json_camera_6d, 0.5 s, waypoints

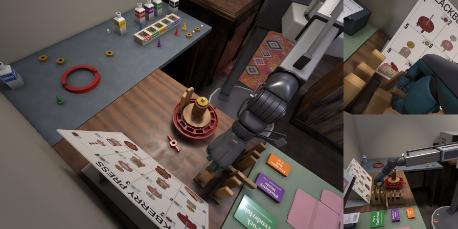R 148 159 534, -10 53 84, -71 56 -43, 8, tips 15 35 121, 23 58 122, 6 57 123, -8 29 72, -16 30 63. Base. Camera 641, 10 -52 -85
{"arm": {"position": [0.148, 0.159, 0.534], "rotation": [0.697, 0.641, -0.321, -0.710, 0.557, -0.430], "gripper": 0.008, "thumb": [0.015, 0.035, 0.121], "index": [0.023, 0.058, 0.122], "middle": [0.006, 0.057, 0.123], "ring": [-0.008, 0.029, 0.072], "little": [-0.016, 0.030, 0.063]}, "base": [0.000, 0.000, 0.000]}

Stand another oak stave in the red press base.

{"arm": {"position": [0.137, 0.132, 0.510], "rotation": [0.659, 0.669, -0.343, -0.746, 0.521, -0.415], "gripper": 0.000, "thumb": [0.018, 0.057, 0.112], "index": [0.021, 0.047, 0.118], "middle": [0.005, 0.046, 0.117], "ring": [-0.008, 0.029, 0.071], "little": [-0.016, 0.030, 0.064]}, "base": [0.000, 0.000, 0.000]}
